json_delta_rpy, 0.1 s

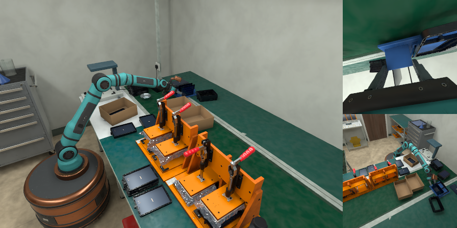R 1142 94 72, 84 -2 -55, 2 100 0, 66. Base. Camera 168 -1445 967, 42 73 -54, 86 -51 -1

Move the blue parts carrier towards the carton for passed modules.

{"arm": {"position": {"x": -11.2, "y": -0.3, "z": 1.0}, "rotation": {"roll": 0.1, "pitch": 0.8, "yaw": 0.0}, "grip": 0.51}}
